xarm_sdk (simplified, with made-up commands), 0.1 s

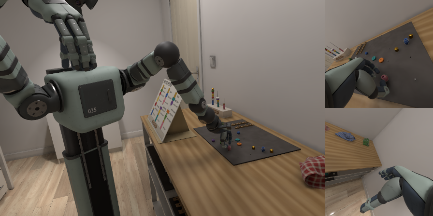R 517 -222 467, 0 0 -100, 100 0 0, 81, tips 13 -10 103, 18 89 104, 3 90 105, -11 90 102. L 450 406 25, 23 2 -97, 13 -99 1, 12, tips 14 -22 90, 15 -56 91, 6 -36 62, -8 -34 55. Base. Camera 886 -377 482, -70 65 -28, 70 71 -9
right.set_servo_cartesian([516.6, -222.1, 466.9, -179.9, 0.0, 90.0])
right.set_gripper_position(850)
right.move_thumb(12.5, -10.3, 103.3)
right.move_index(17.8, 89.0, 104.3)
right.move_middle(3.3, 89.6, 105.3)
right.move_ring(-10.6, 89.9, 102.2)
left.set_servo_cartesian([450.5, 405.8, 25.4, 179.6, -13.1, 7.6])
left.set_gripper_position(125)
left.move_thumb(14.3, -22.0, 90.3)
left.move_index(14.7, -56.4, 91.4)
left.move_middle(5.6, -36.4, 62.3)
left.move_ring(-8.2, -33.9, 55.3)
base.move(0.0, 0.0, 0.0)

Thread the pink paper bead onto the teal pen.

right.set_servo_cartesian([516.8, -222.0, 466.8, -179.9, 0.0, 90.0])
left.set_servo_cartesian([455.1, 406.5, 14.7, 179.6, -13.1, 7.6])
left.set_gripper_position(93)
left.move_thumb(14.3, -25.0, 89.3)
left.move_index(14.7, -53.4, 90.4)
left.move_middle(5.6, -36.4, 60.3)
left.move_ring(-8.2, -33.9, 53.3)
